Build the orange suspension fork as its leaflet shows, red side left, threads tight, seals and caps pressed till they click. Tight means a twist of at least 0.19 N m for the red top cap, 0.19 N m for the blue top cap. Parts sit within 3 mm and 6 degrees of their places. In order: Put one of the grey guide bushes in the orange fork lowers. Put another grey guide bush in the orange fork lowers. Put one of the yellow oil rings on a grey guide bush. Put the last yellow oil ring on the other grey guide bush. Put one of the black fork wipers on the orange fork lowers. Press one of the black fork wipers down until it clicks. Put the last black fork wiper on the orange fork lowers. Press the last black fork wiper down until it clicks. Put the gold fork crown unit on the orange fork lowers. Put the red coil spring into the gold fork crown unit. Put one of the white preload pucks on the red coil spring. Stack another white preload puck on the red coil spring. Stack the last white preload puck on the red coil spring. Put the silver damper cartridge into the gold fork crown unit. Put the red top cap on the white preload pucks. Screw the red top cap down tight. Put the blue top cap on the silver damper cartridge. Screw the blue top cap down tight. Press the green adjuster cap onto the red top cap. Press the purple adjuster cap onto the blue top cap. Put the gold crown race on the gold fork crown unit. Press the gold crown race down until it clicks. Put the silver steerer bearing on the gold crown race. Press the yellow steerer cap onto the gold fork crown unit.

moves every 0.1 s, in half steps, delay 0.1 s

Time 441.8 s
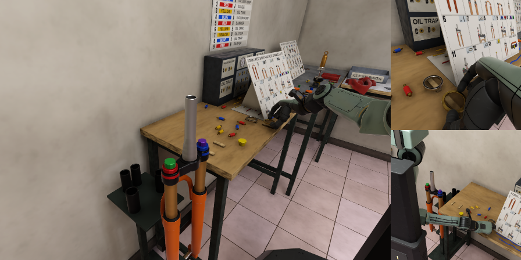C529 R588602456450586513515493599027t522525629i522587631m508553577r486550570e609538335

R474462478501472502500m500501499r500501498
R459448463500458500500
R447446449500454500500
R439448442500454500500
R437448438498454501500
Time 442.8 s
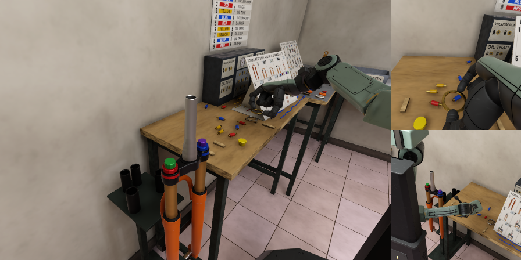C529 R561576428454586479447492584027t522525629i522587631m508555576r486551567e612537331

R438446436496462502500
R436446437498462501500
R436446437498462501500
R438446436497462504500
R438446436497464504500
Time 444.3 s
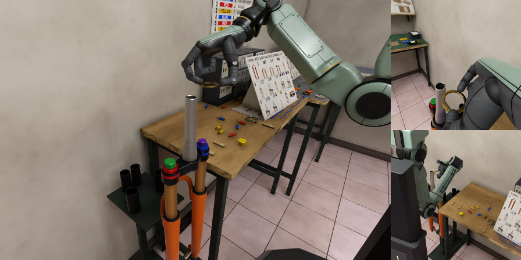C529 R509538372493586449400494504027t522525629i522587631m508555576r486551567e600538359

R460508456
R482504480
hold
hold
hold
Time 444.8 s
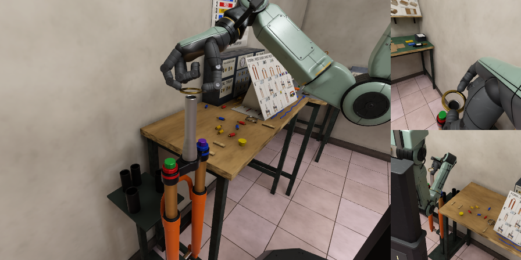C529 R502539364493585448400493503027t522525629i522587631m508555576r486551567e599538359

hold
R499504498
R499508498
R500516500
R502526499
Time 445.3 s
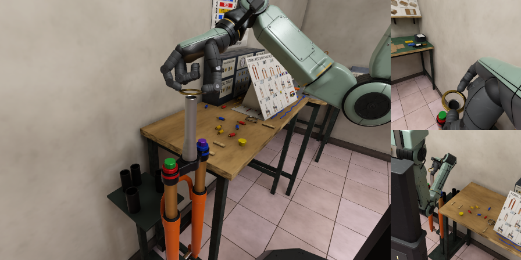C529 R501541364492585448400493503027t522525629i522587631m508555576r486551567e600539358

R502538499
R500546500
R500558500
R500568500
R500572500
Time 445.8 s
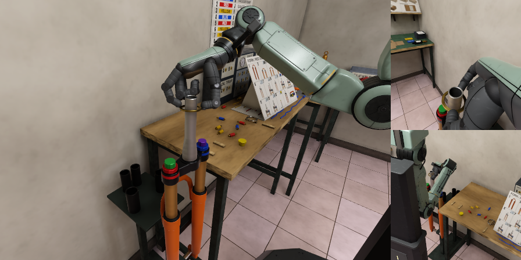C529 R502552364493585448400493503027t522525629i522587631m508555576r486551567e604539356

R500574500
R500572500
R502568499
R503562501
R501552502
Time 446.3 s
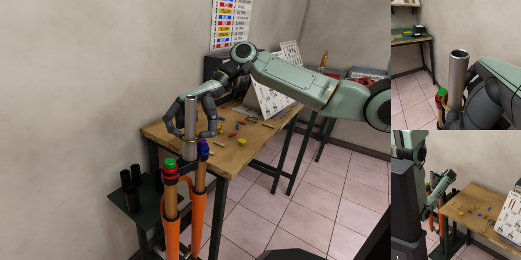C529 R502574364493585448400493502027t522525629i522587631m508555576r486551567e609539353

R500540500
R500530500
R500518500
R500510500
hold
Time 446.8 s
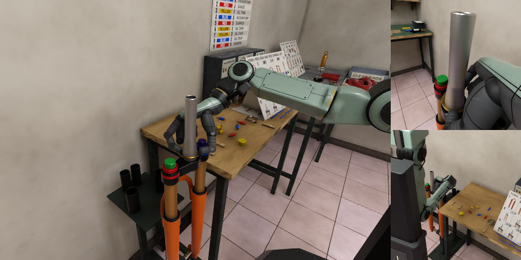C529 R502583364493585448400493503027t522525629i522587631m508555576r486551567e609539352

hold
hold
Rt500503500i500496499
R500498500t500501500i500499500
Rt500499500i500501500
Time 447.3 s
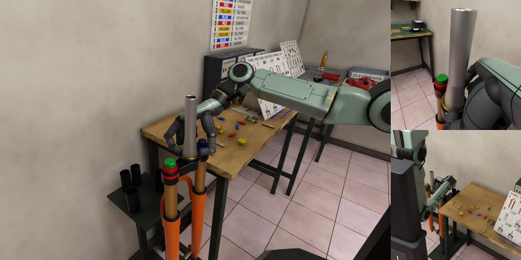C529 R502583364492585448400493503027t522525629i522587631m508555576r486551567e609539352

hold
Rt500498500i500502500
Ri500503500m500499505r500498505
Rm500500507r500499506
Rt500499500m500500507r500500508
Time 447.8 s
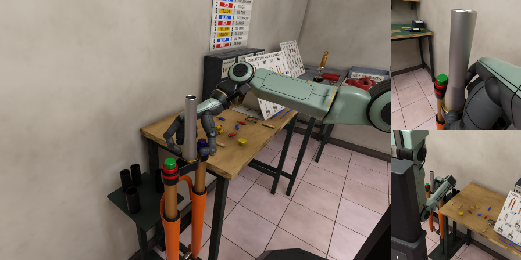C529 R502583364492585448400493503030t522523629i522590631m508554579r486550570e609539352

Rm500500507r500499507
Rm500499505
R500498500m500499505r500499503
hold
R500498500r500500501
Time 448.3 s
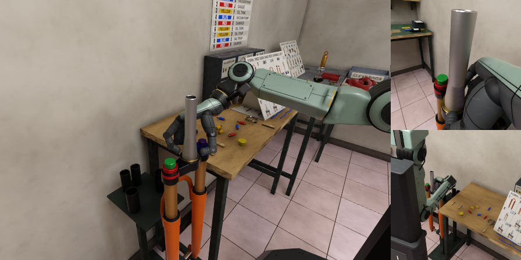C529 R502583364492585448400493503031t522522629i522591631m508553588r486549578e609539352

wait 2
Rt500502499i500498499
Rt500505499i500495499
R500498500
Ri500496500
Rt501500500i500499500
Rt500502500i500497499m500500497r500500498
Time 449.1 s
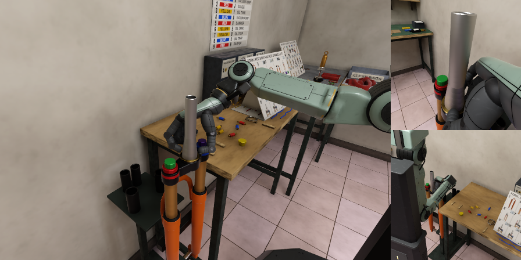C529 R502582364492585448400493503023t522527628i522585630m508553590r486549579e609539352

Rt500499500i500499500m500499500r500500501
Rt500501500i500498500m500499500r500500499
R500502500i500501500m500500502r500500501
R500506500i500501500
R500508500
R500508500
R500510500
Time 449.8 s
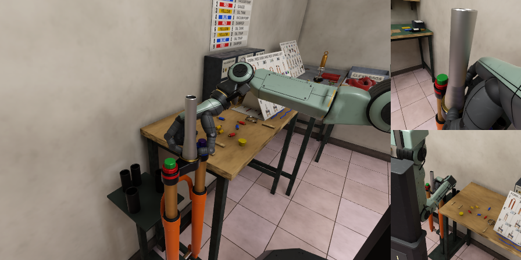C529 R502583364492585448400493503022t523528628i523585630m508553590r486549579e609539352

R499512498
R499512498t498499502
hold
Rt497499502
Rt496499502
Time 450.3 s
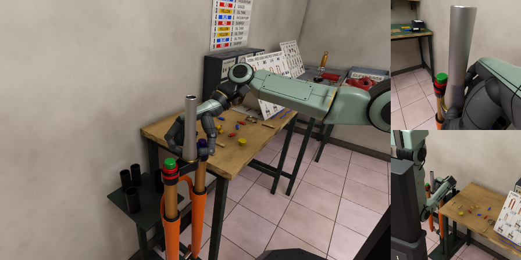C529 R502584364493585448400493503022t524528627i523585630m508553590r486549579e609539353

Rt496499503
Rt495496503i499502500
R499502498t494493503i499504500
R499494498t494493503
R500484500t495493502
R503474505t497495501
R504462516t501500499
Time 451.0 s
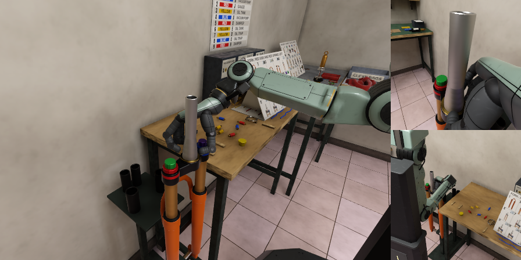C529 R501581364493585448400493503031t519521630i522589630m508553590r486549579e609539352

R503452526t503502498
R503438535t503503498
R506434540t502502499
R503458526
R500486509
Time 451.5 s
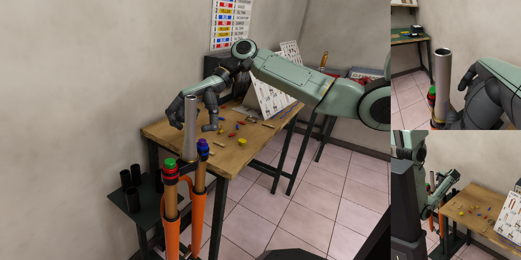C529 R503566373492585449400492503028t522524628i522589630m508553590r486549579e605539356

hold
hold
hold
Rt500498504i499504506
Rt501489515i498515516
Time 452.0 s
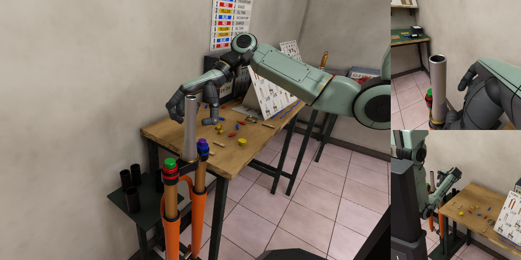C529 R503566373492585448400493503028t522524629i522590630m508553590r486549579e605539356

Rt501476519i498527517
Rt499468514i499528510
Rt499475504
Rt497488499i500507499
Rt498496499
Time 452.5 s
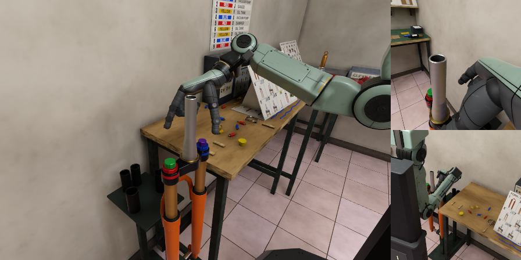C529 R503566373492585448400493503080t522489648i519624649m508553590r486549579e605539356

hold
hold
Ri500503499
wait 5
R510492522t500508501i500496501
R519488549t500511501i500493501
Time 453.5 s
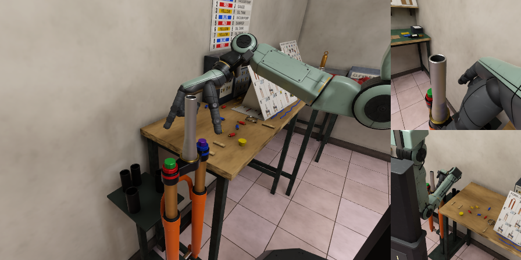C529 R503565374493585448400493503081t520487648i519622649m508553590r486549579e604539356

R529502575500508500500t500512501i500491500
R537520589502520499500t500511500i500494499
R541528594501532497500t500511500i500496498
R545528592501542497500t500511500i500495499
R546528593501550497500t500511500i500493500
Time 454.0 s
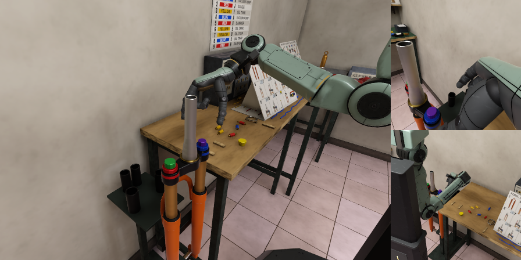C529 R511568394485585450402493517057t520505649i519609650m508553590r486549579e605539357

R547528591501552497500t500510500i500491500
R546528589502556499500t500503500i500490500
R546528586502558499500t500503500i500495500
R545524580501558497500i500495500
R542522573501560497500t500503500m500500499r500500499
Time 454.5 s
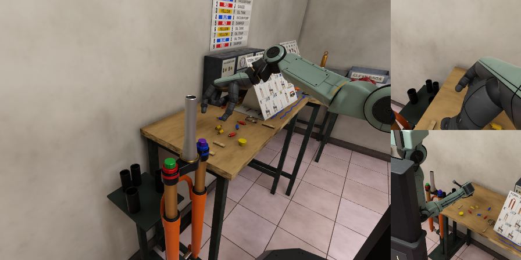C529 R525576422462585464426495567039t520516649i519597650m508553590r486549579e612539349

R541522567501560497500t500499500i500499500m500500499r500500501
R540520562501558497500t500501500i500498500r500500501
R537518555502558499500t499500500i500499500m500500501
R534516550502558499500m500500501
R531514540502554499500i500501500
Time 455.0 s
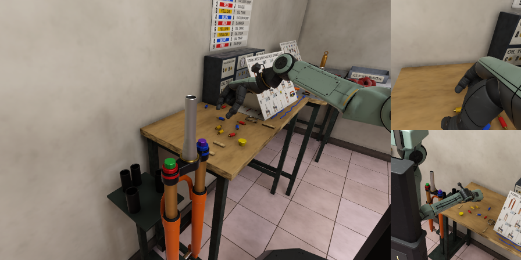C529 R535581440449585488472497596037t519518649i519594650m508553590r486549580e615539342

R528510535502550499500
R526510531501546497500
R524510528499546498500t501500500
R523510526500546500500
R522510524502546499500
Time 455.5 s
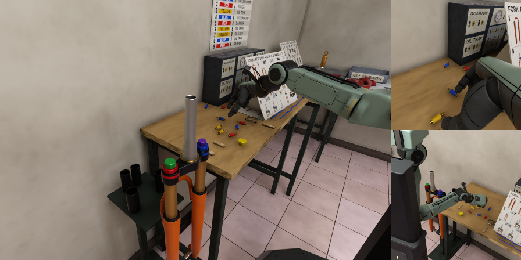C529 R543584450449586511518498598037t519518649i519595650m508553590r486549580e617539341

R523510522502548499500
R523508522500552500500
R525508521500556500500
R527510520500558500500
R526510518499558498500
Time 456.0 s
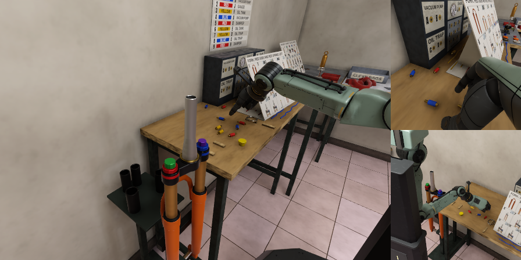C529 R551587457460585534562498578037t520518649i519595650m508553590r486549580e614539348

R525510514497558499500
R525512514498558501500
R525514514500558500500
R526514515499558498500
R529518521497558499500
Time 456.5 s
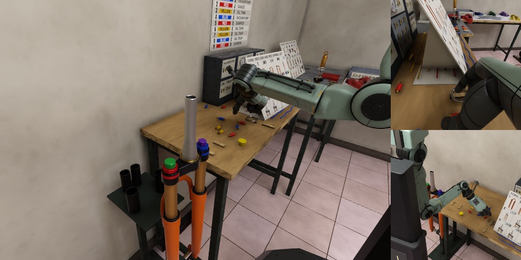C529 R560591462483585549594500534037t520518649i519595650m508553590r486549580e601538361

R530524531498556501500
R525520530500544500500
R513510516500522500500
hold
hold
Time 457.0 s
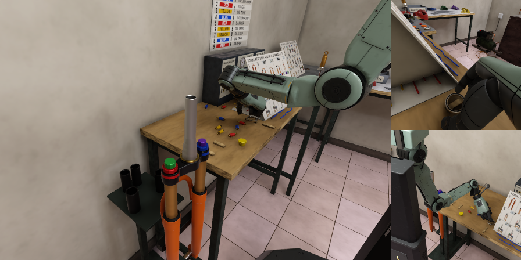C529 R567595468501586552600500498037t520518649i519595650m508553590r486549580e592536372

hold
hold
R512512501
R523526501
R524534498
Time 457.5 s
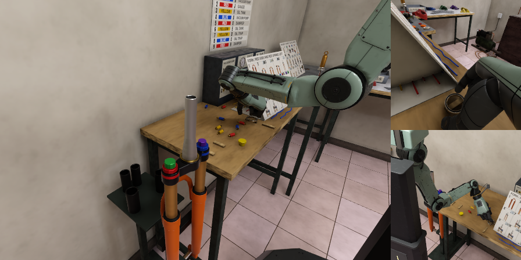C529 R569597468501586552600500497037t520518649i519595650m508553590r486549580e593536371

R517532498
R506520499
hold
R500500500
hold
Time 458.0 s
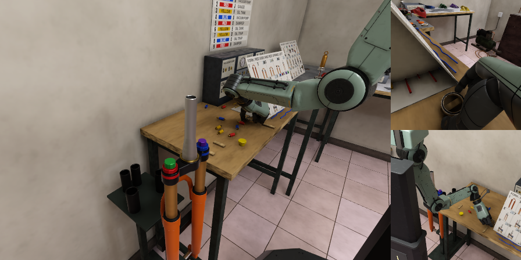C529 R572602468501586552600500498037t520518649i519595650m508553590r486549580e594536371

Rt499500500
hold
Rt499503500i500497500
Rt500505500i500495500
Ri500495500
Rt500504500i500495500
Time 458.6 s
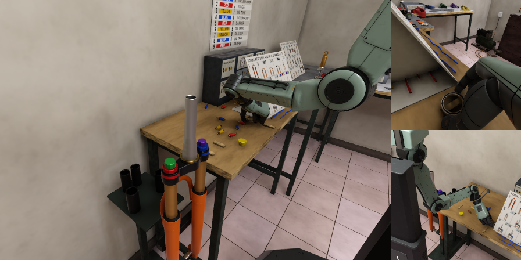C529 R572602468501586552600500498034t520520649i520592650m508553590r486549580e594536371

Rt499504500i500495500
Rt499502500i500498500r500500499
Rt500507499i501494499m500500497r500500497
Rt500512498i501489498m500499496r500500496
R500500500t501512498i502488498r500500496
R500496500t500514498i501487498m500500496r500500497
R500488500m500500496r500500497
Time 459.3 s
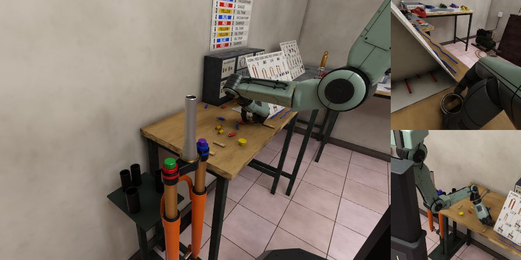C529 R572602468501586552600500498028t520523649i520588650m508552586r486549576e594536371

R500478500i501486498m500500496r500500497
R500480500t501513498m500500496r500501497
R500490500m500500496r500501497
hold
Rm500501497r500501497
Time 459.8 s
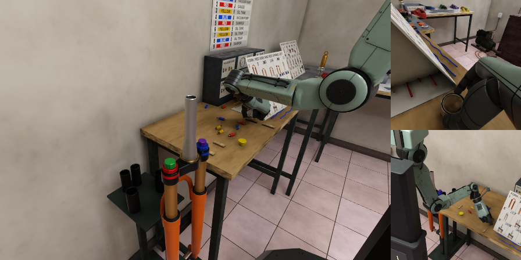C529 R572599468501586552600500498028t520523649i519588650m508552579r486550571e595536370

hold
R494490497500492500500
R483476489500476500500m500501498r500501498
R475468484500462500500
R472468478500452500500
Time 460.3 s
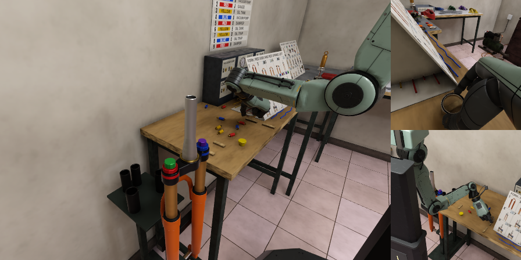C529 R568594466492586551599500514029t520523649i519588650m508554576r486551567e599538365

R470470478500446500500
R469470480502444499500
R467470481503444501500
R465468478501444502500
R464466476501444502500
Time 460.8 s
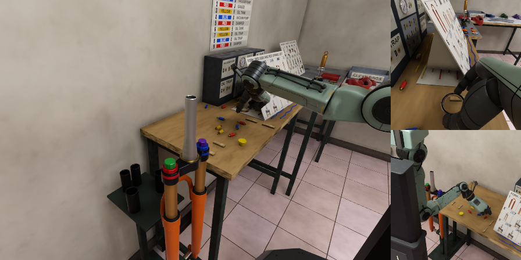C529 R559587460470586542581500558029t520523649i519588650m508554575r486551567e609539353

R464464476501444502500
R463462474501444502500
R462462473500444500500
R463462470500444500500
R463462470499446503500
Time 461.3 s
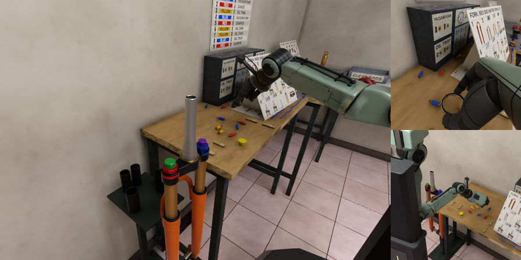C529 R547575451453586518535499594029t520523649i519588650m508554575r486551567e618539342

R462460468499446503500
R461460462499444503500
R461460457498444501500
R460458456498444501500
R458456452498444501500
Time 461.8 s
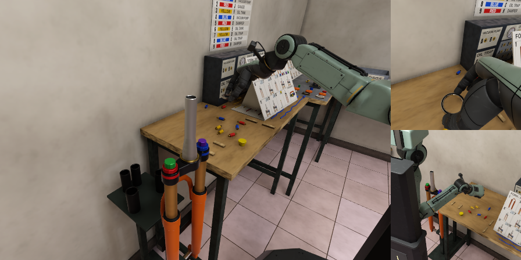C529 R536564439450586492483499599029t520523649i519588650m508554575r486551567e616539343

R458456448498442501500
R458456443496442502500
R457454437496444502500
R458454430498444501500
R457456425497442499500
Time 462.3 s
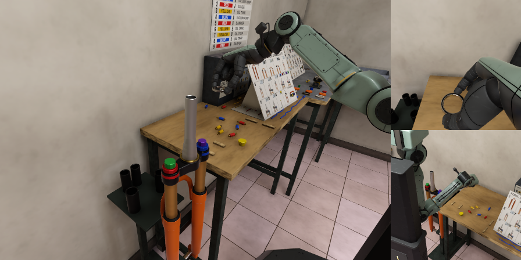C529 R526553423459586470439499579029t520523649i519588650m508554575r486551567e611539350

R457458421496444500500
R457458416496446500500
R460460413497448499500
R461464410498452501500
R462468409496454500500
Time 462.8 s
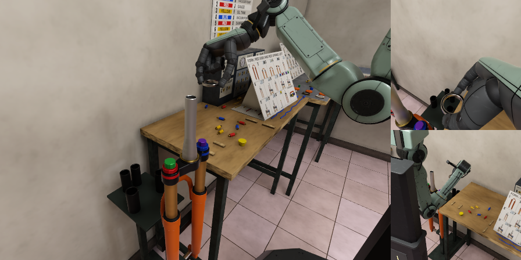C529 R515541399480587454408500539029t520523649i519588650m508554575r486551567e604539360

R463472406496456500500
R462478409497462499500
R463486411497468499500
R466492416497478499500
R469502426
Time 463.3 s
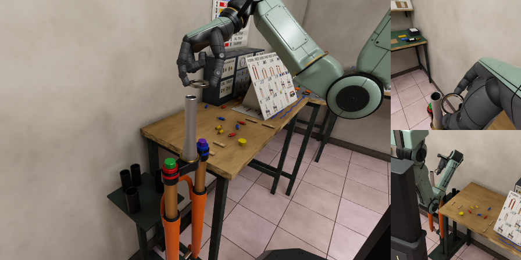C529 R505535372499586450400500503029t520523649i519588650m508554575r486551567e594537364

R475506445498498501500
R488504474
R497502495
hold
hold
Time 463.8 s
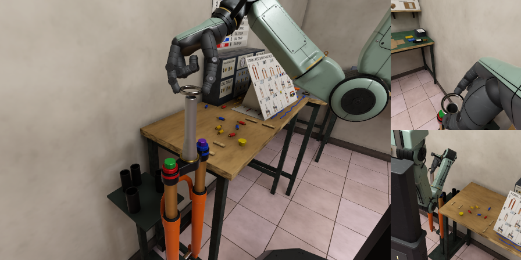C529 R501536365499586449400500502029t520523649i519588650m508554575r486551567e594537362

R500504500
R501508497
R501516497
R500526500
R500538500
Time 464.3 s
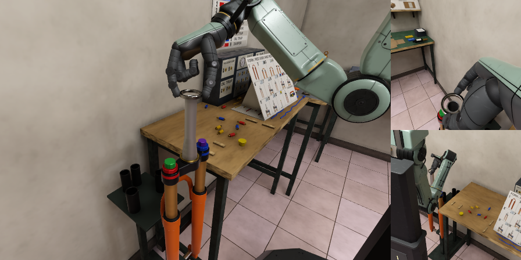C529 R501540365499586449400500502029t520523649i519588650m508554575r486551567e596538360

R500548500
R502558499
R500566500
R500572500
R501576502
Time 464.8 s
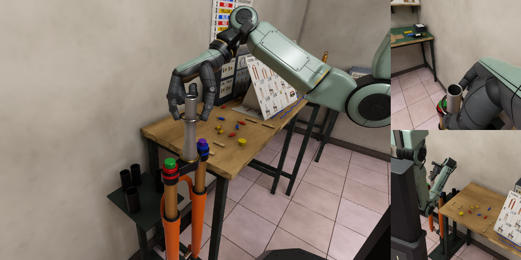C529 R501557364499586449400500502029t520523649i519588650m508554575r486551567e602539357

R503574501
R502570499
R500562500
R500552500
R500540500
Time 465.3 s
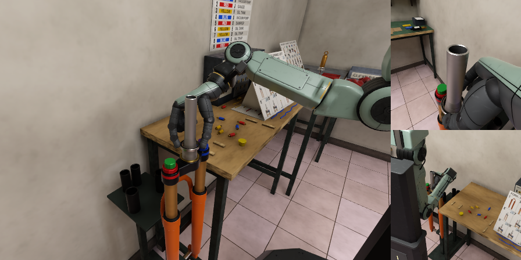C529 R501575365499586449400500502029t520523649i519588650m508554575r486551567e606539354

R500528500
R500518500
R500510500
hold
hold
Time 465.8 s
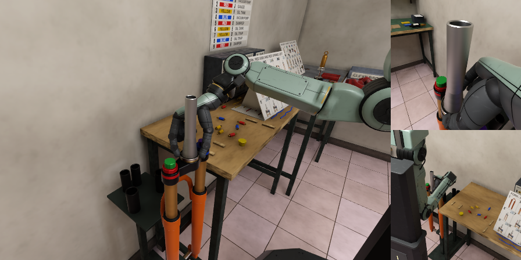C529 R501580365499586449400500502029t520523649i519588650m508554575r486551567e606539354

Rt500510498i501490498
Rt500503500i500497500
Rt500499500i500501500
hold
Ri500501500
Rt500499500
Rt500497500i500502500
Ri500503500
Rt500499500i500502500m500500501r500500501
Rt500501500m500499506r500498506
Rm500499507r500497508
Ri500499500m500500507r500497508
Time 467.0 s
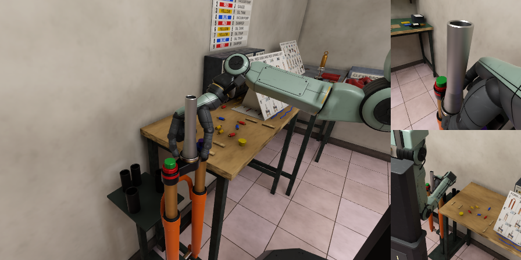C529 R501580365499586449400500502034t520519649i519592650m508553579r486550571e607539354

R500498500m500500507r500499506
R500492500m500500506r500500504
R500488500m500499505r500501503
R499482503m500500502
R499476507m500500501r500500501
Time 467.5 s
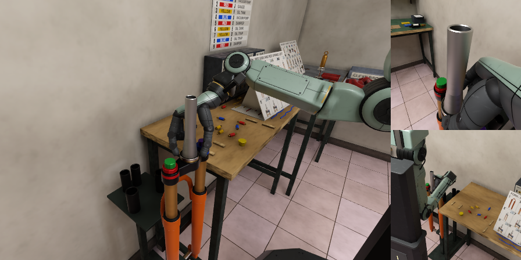C529 R501578365499586449400500502033t520520649i519592650m508552589r486549579e606539354

R500466516
R501454527
R501438536
R500434538
R501458527
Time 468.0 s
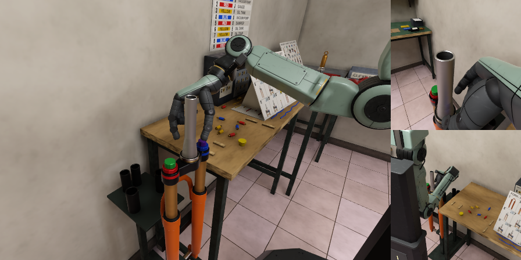C529 R502567370498586449400500503033t520520649i519592650m508553589r486548580e603539357

R500486509
hold
hold
hold
Rt500497501i500505501
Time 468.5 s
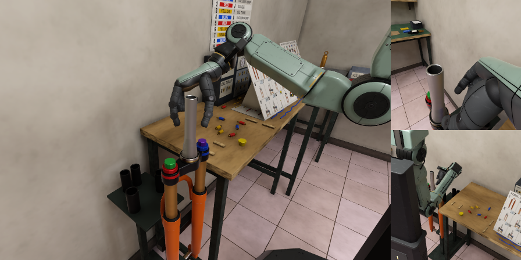C529 R502562373499586449400500502033t520520649i519592650m508553589r486548580e600539359

Rt500487501i500516501
Rt500476500i500526499
Rt500474498i501525497
Rt500480497i501517497
hold
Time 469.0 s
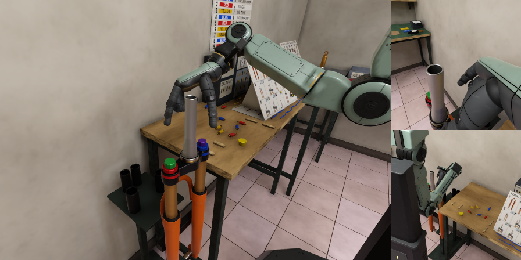C529 R502562373499586449400500502077t519491648i520623649m508553589r486548580e600539359

hold
hold
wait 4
R513496511t500507502i500492502
R529498525503500501500t500511502i500489502
R548516538505500502500t500513501i500487501
